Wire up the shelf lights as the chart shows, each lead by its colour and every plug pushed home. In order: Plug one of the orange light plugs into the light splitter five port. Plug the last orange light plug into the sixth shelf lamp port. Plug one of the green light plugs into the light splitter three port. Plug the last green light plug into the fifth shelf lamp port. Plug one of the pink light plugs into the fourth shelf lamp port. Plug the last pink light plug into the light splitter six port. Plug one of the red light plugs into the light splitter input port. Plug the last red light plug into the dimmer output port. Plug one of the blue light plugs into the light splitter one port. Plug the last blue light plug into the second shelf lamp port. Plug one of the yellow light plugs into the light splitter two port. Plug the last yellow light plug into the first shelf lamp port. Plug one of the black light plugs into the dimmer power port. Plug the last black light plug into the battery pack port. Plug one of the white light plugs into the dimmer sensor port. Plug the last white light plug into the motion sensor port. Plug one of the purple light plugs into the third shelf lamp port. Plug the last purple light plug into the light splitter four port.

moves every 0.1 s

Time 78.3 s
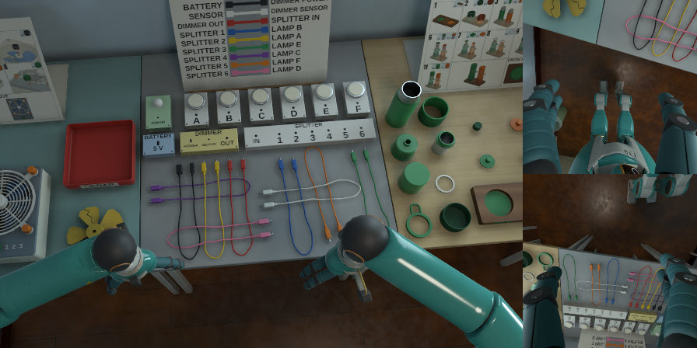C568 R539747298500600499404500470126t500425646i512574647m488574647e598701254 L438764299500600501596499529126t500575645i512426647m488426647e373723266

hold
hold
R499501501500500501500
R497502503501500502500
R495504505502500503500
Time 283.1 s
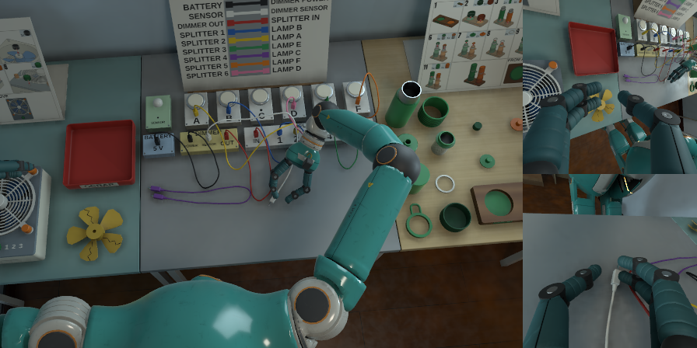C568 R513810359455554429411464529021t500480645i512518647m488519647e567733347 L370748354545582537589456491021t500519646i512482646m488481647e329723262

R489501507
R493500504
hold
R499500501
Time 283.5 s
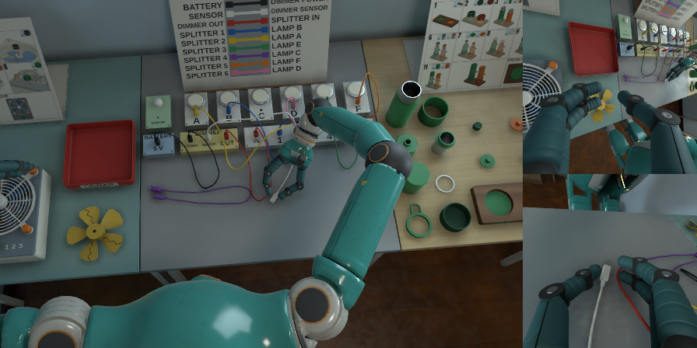C568 R510810361455554429411464529021t500480645i512518647m488519647e564734349 L370748354545582537589455491021t500519646i512482646m488481647e329723262

hold
hold
R503497500500499500500
R507495500500498500500
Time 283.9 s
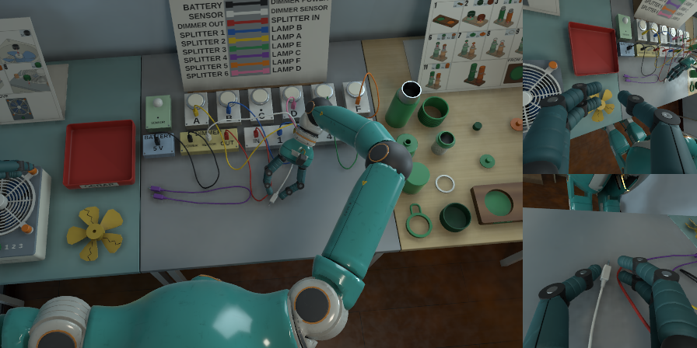C568 R511809361455554429411464528021t500480645i512518647m488519647e564734349 L370748354545582537589455491021t500519646i512482646m488481647e329723262

R511496500
R512500500e503497498
R509504500
R505506501
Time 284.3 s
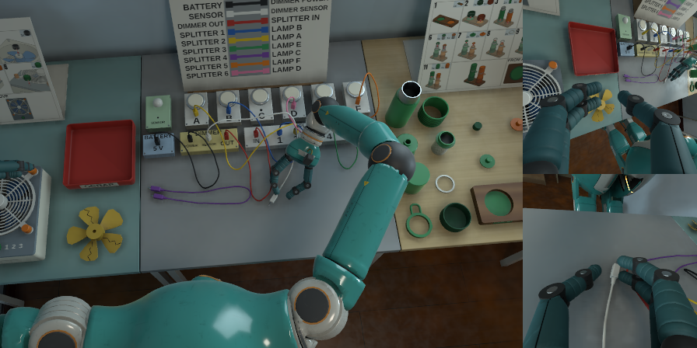C568 R515810362456554429411464527021t500480645i512518647m488519647e565733348 L370748354545582537589455491021t500519646i512482646m488481647e329724262

R501506500
R498505500
R495504500
R493504500
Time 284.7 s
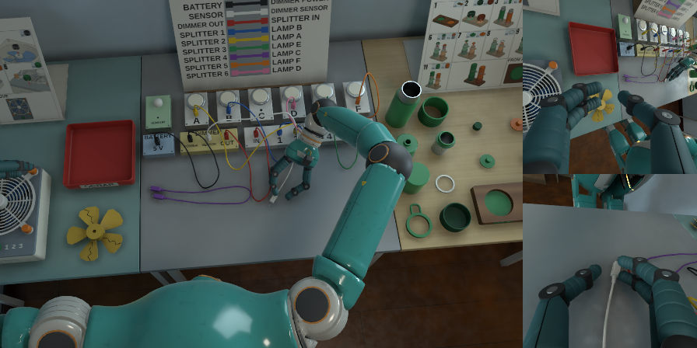C568 R514812362456554429411464527021t500480645i512518647m488519647e564735349 L370748354545582537589455491021t500519646i512482646m488481647e329724262

R492504499
R492504499
R495503499
R498503499
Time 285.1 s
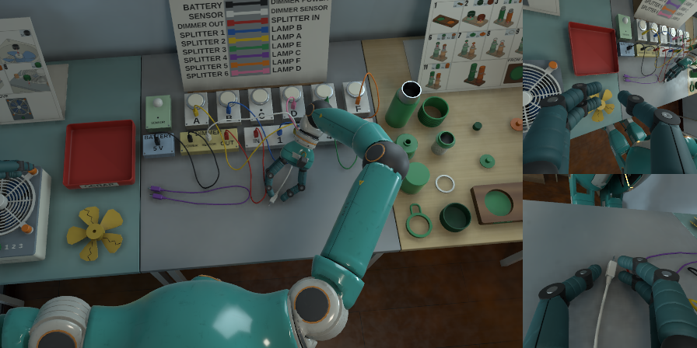C568 R511813361456554429411464527021t500480645i512518647m488519647e563736350 L370748354545582537589455491021t500519646i512482646m488481647e329724262

hold
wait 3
R499502500t500505500i500495500m500495500
R498504500
Rt500504500i500495500m500495500
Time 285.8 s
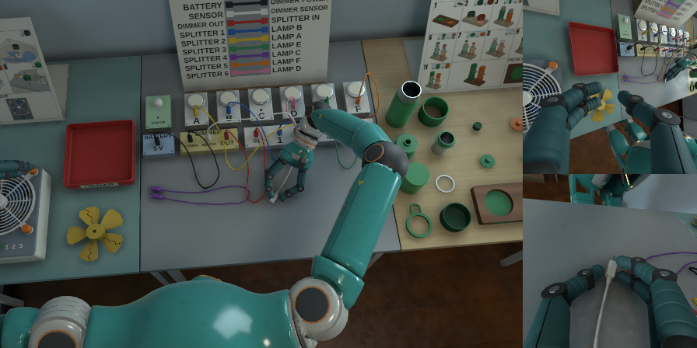C568 R511814361456554429411464527014t500485645i512515647m488516647e562736350 L370748354545582537589455491021t500519646i512482646m488481647e329724262

Rt500504501i500495500m500495500
Rt500504501i500495500m500495500
Rt500504501i500495500m500495500
Rt500499500i500494500m500499500
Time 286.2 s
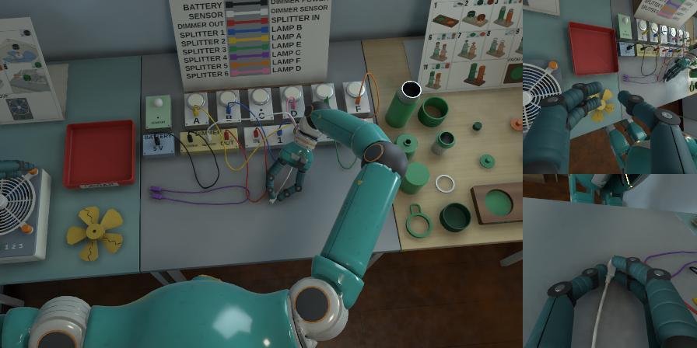C568 R511814361456554429411464527005t500489646i512510647m488512647e562736350 L370748354545582537589455491021t500519646i512482646m488481647e329724262

Ri500494500
Ri500494500
Ri500494500m500499499
Rt500505498i500497498m500494498
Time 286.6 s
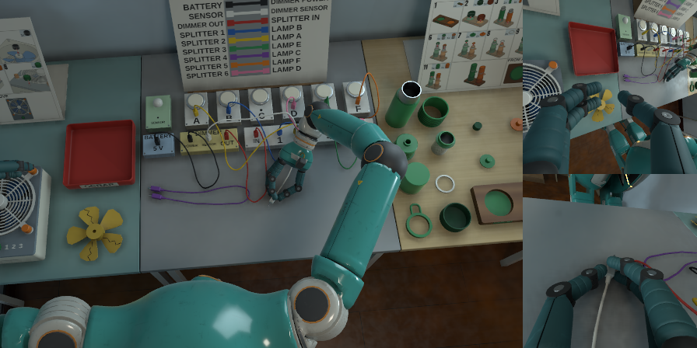C568 R511814361456554429411464527003t500488645i512504647m488512647e562736350 L370748354545582537589455491021t500519646i512482646m488481647e329724262

Rt500514494i500491495m500487495
Rt500523488i500485491m500480491
Rt500518491i500490494m500483492
R500499500t500510496i500496498m500488495
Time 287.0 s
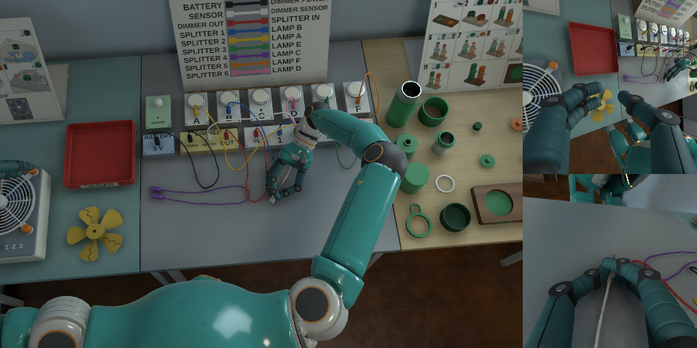C568 R511814361456554429411464527000t500492644i512498644m488512647e562736350 L370748354545582537589455491021t500519646i512482646m488481647e329724262

R502497500t500508497i500498499m500488496
R510494500
R520491499t500509496
R533485499
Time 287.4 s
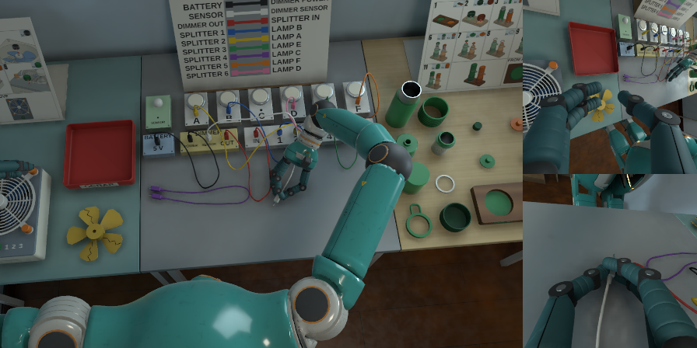C568 R515812361456555429411464527000t500491645i512499644m488512648e565735348 L370748354545582537589455491021t500519646i512482646m488481647e329724262

R543479500
R549472501502500501500
R549466503504499503500t500510496i500496498
R541458507508497506500t500511495i500495498m500487495e520478480
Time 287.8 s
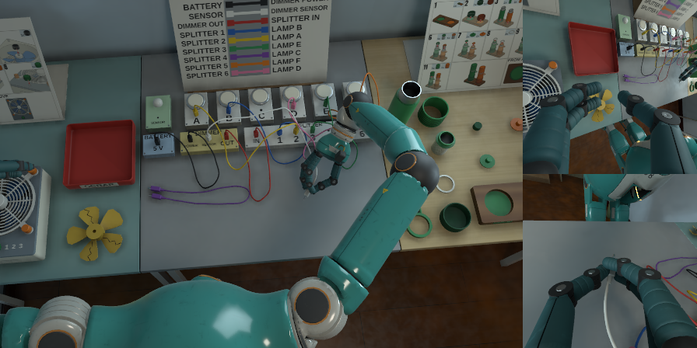C568 R535800361455556431412461526000t500491645i512499644m488512648e576728340 L370748354545582537589455491021t500519646i512482646m488481647e329724262

R528453511513495508500t500513494i500494497m500485494e516476479
R508453514518493511500t500515492i500492495m500482492e512478482
R489457517521491513500t500517490i500490494m500480491e507481486 Le501497500
R474462520523490513500t500512494i500494497m500485493
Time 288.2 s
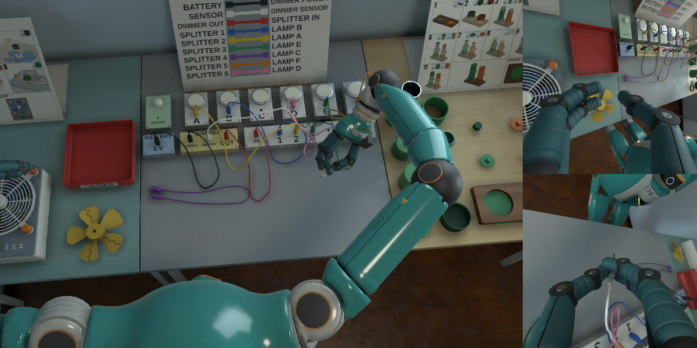C568 R541783367452564440417445509000t500492644i512498644m488512648e582719332 L370748354545582537589455491021t500519646i512482646m488481647e330723262

R465470520524490512500t500508497i500497499m500487495
R459477520524490511500t500509496i500496498m500486494
R456480520523490510500
R453483520523490508500t500509496i500497498m500487495
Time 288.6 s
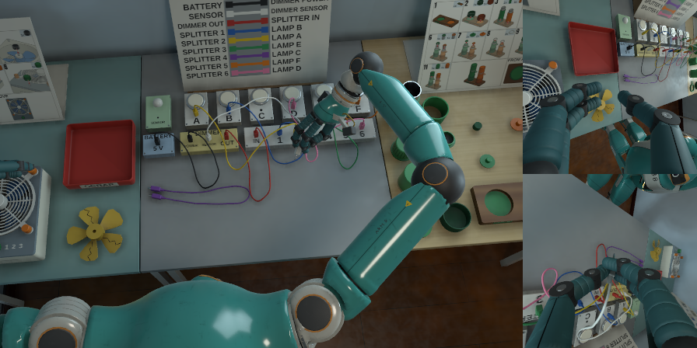C568 R525770376448574457429435474000t500492645i512498644m488512648e580714332 L370748354545582537589455491021t500519646i512482646m488481647e330722262

R452487520523490507500t500510495i500496498m500486494
R450490520523489506500t500513494i500494497m500484493e484491510
R449492520522489505500t500515492i500492496m500482492e480491513
R449494520522489504500t500517491i500490495m500480491e478494515
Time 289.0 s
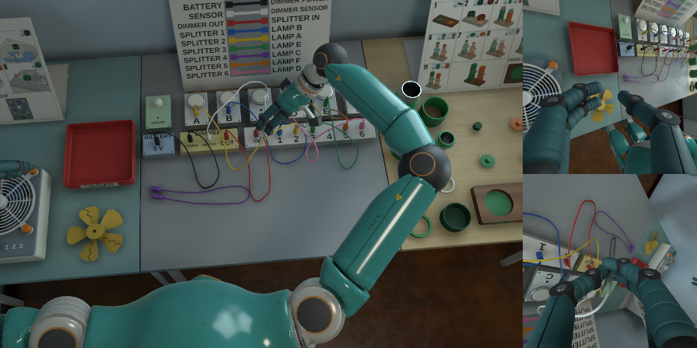C568 R501765387446581477444445438000t500492644i512498644m488512648e572710337 L370748354545582537589455491021t500519646i512482646m488481647e330722262

R449497521522489503500t500519490i500489494m500478490e476495515
R448501521522490502500t500521488i500488493m500476489
R448502521522490501500
R448505520521489500500i500488493m500476488
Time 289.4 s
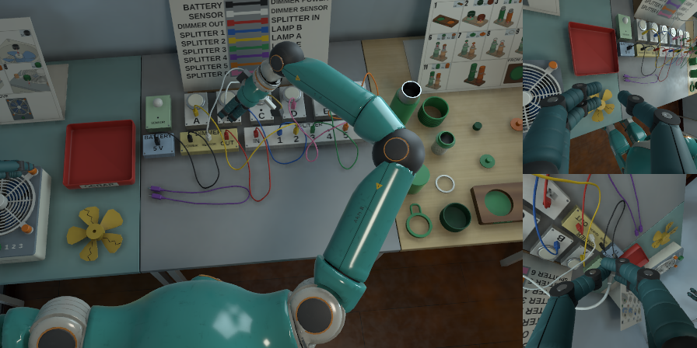C568 R481765395446584493456464418000t500493644i512497644m488512648e560709345 L370748354545582537589456491021t500519646i512482646m488481647e330722262

R447507521520489499500
R448511522520490498500
R448516522519491498500
R449521521518492497500
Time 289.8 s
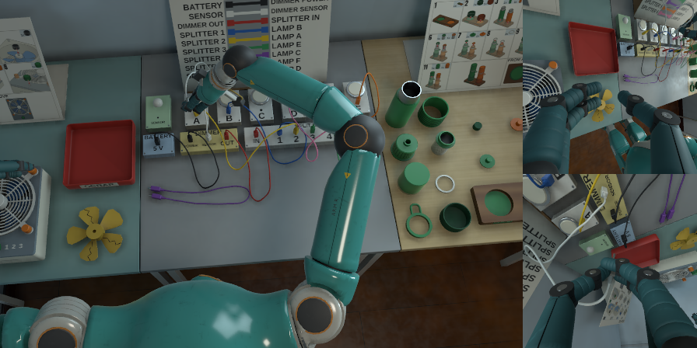C568 R455769406447584511473496404000t500493644i512497644m488512648e542711352 L370748354545582537589456491021t500519646i512482646m488481647e330722262

R452527521516492497500
R456535521512494497500
R462543519509496498500
R472546514
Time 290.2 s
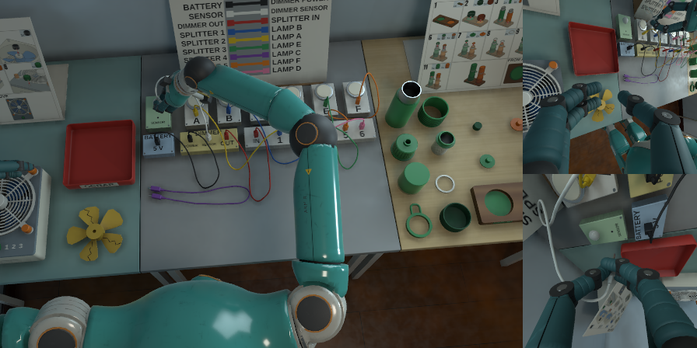C568 R435784415449583521483515402000t500493644i512497644m488512648e522720357 L370748354545582537589456491021t500519646i512482646m488481647e330722262

R484545510
R493536506
R498525503t500518490i500490494m500477489
R500512501t500512494i500494497m500482492
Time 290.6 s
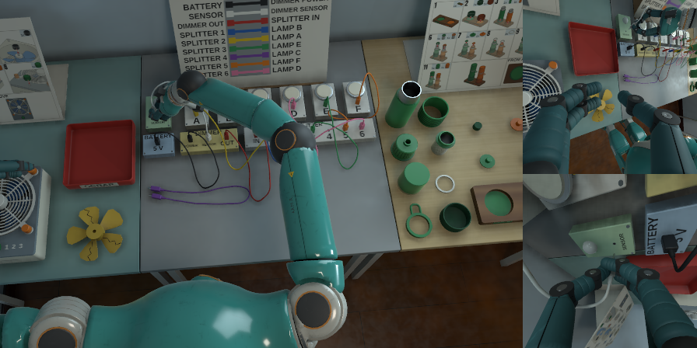C568 R430799418449583522483516403000t500493644i512497644m488512648e515731358 L370748354545582537589456491021t500519646i512482646m488481647e330722262

R500504500t500508497i500498499m500486494
hold
hold
R501506500503500500500
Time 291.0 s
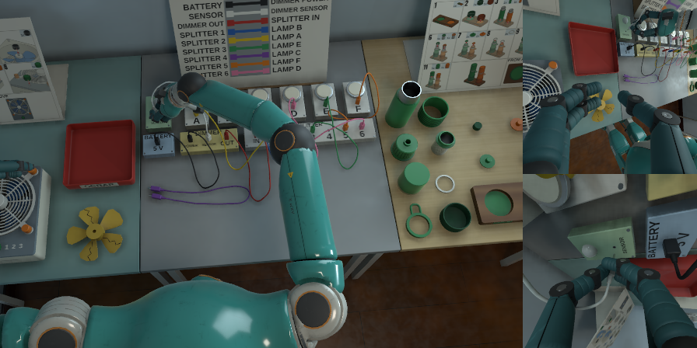C568 R430800418449583522483516403000t500491645i512498644m488512648e515731358 L370748354545582537589455491021t500519646i512482646m488481647e330722262

R501511500504500501500e501497500
R501510499e501499500
R500507500501500500500
R501506500
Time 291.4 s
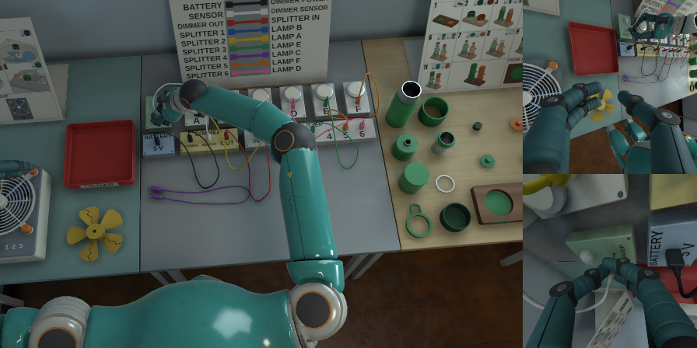C568 R431804418449582526483520403000t500491645i512498644m488512648e516731358 L370748354545582537589455491021t500519646i512482646m488481647e330722262

R500505500
R500506500t500511495i500496498m500486494
R500507500t500513493i500494497m500484493
R500509499t500515492i500492496m500482492
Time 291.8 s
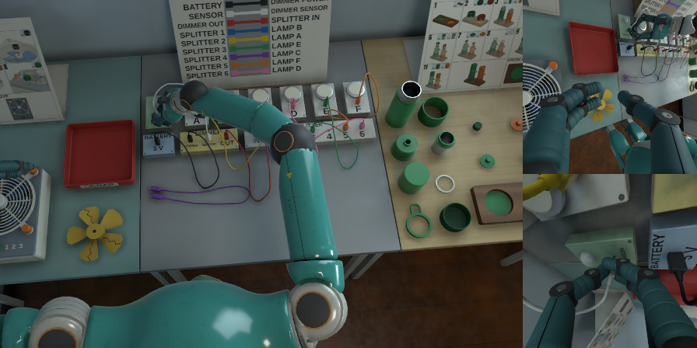C568 R431805418448582526483520404000t500492645i512498644m488512648e515732358 L370748354545582537589455491021t500519646i512482646m488481647e330722262

R500511499t500517491i500491495m500480491
R500512500t500519490i500489494m500478490
R501514500t500521488i500488493m500476489
R501516499
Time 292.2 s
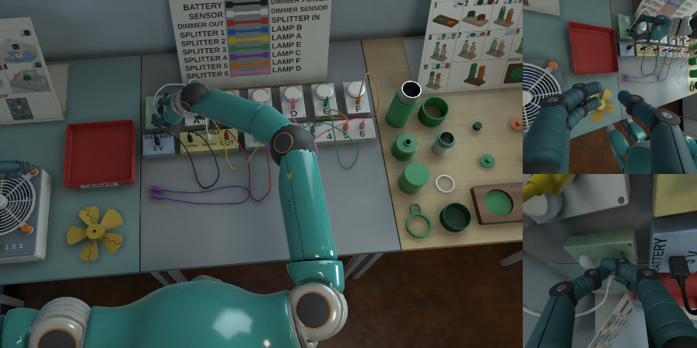C568 R430806418448581527483520404000t500492644i512496644m488512647e515734358 L370748353545582537589455491021t500519646i512482646m488481647e330722262

R501518499499500499500
R501515499
R501514499
R501508499
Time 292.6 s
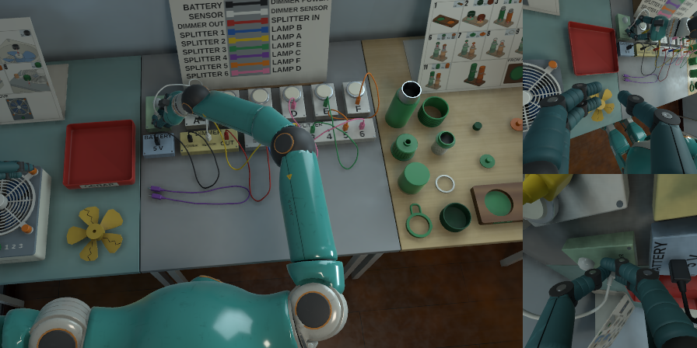C568 R430808418447580527483521404000t500493644i512496643m488512647e515734358 L370748353545582537589456491021t500519646i512482646m488481647e330722262

R501501499
R500500500
hold
hold
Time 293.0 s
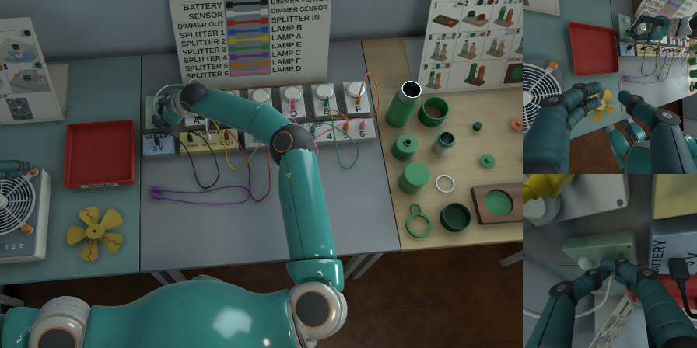C568 R431807418448582526483520403000t500493644i512496643m488512648e515734358 L370748354545582537589455491021t500519646i512482646m488481647e330723262

Rt500519490i500491494m500478490
Rt500512494i500494497m500485494
R501502499t500504498i500498499m500495498
Rt500499500i500501500m500501500
R500502500t500499500i500502500m500502500
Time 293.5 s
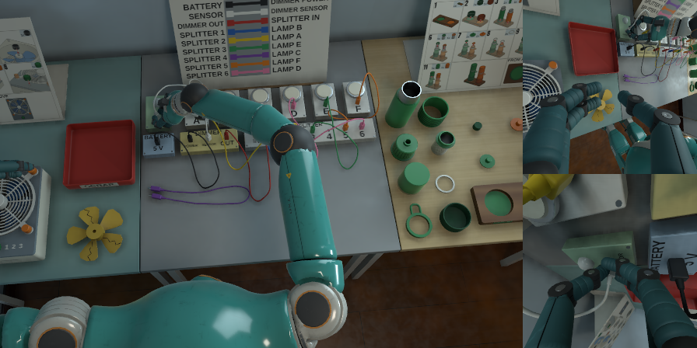C568 R431807417448582526483520403000t500491644i512497644m488514648e515733358 L370748354545582537589455491021t500519646i512482646m488481647e330722262

R501500500t500498500i500503500m500503500
R504492498t500496500i500504500m500504500
R508481496t500491500i500514501m500508499 L501501501
R516470493t500492501i500515502m500504499 L507504501499497503500
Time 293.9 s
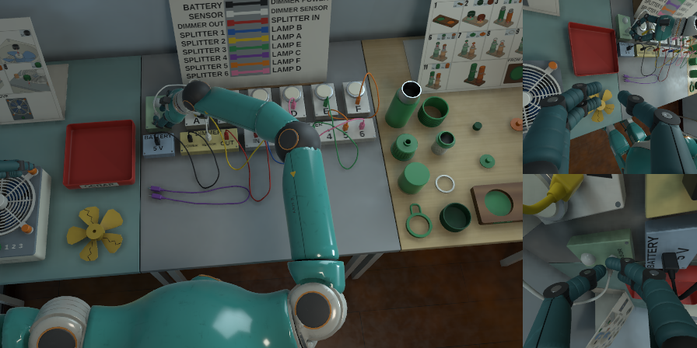C568 R433802416448582526483520403011t500485644i512505644m488519647e518730358 L371748354544582537589456491021t500519646i512482646m488481647e330722262

R525464489i500515502m500501499 L514508503498494506500
R534463486497502501500i500510502 L524513505496490510500
R541465483495505503500 L531517507495486514500
R545470482493507504500m500499500 L537521508496484516500
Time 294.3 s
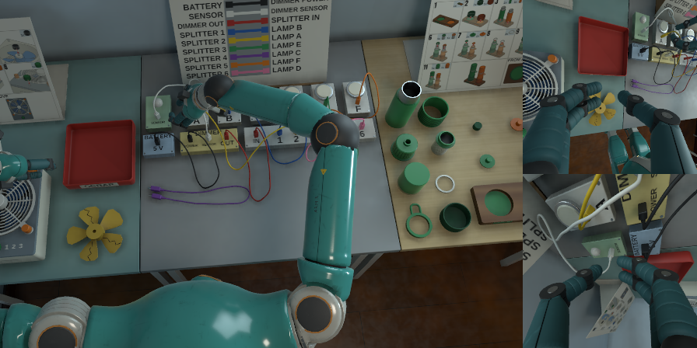C568 R449786410447581525477515404020t500481645i512517646m488519647e535716355 L381755356523590538596472509021t500519646i512482646m488481647e330718269

R547474481491508505500t500499500 L540523509497483517500
R549477480489509506500 L540524509498482517500e521472562
R550480480488510506500 L540524509498481517500
R550481481487510506500 L540524509499481518500
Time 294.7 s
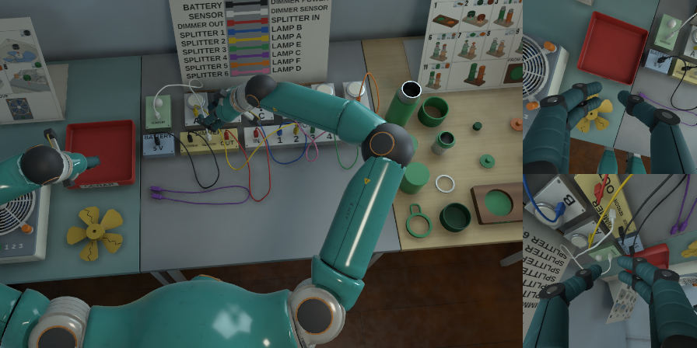C568 R467777402444580522464500407021t500481645i512518646m488519647e557709346 L396764360493593537594494532021t500519646i512482646m488481647e339707295

R550483481487511506500 L541526509500481518500
R550484481487511506500 L540526510501481517500e571484574
R550485480486511506500 L540527510502482517500e580493566
R550485480485511506500 L539527509503482518500e585503557
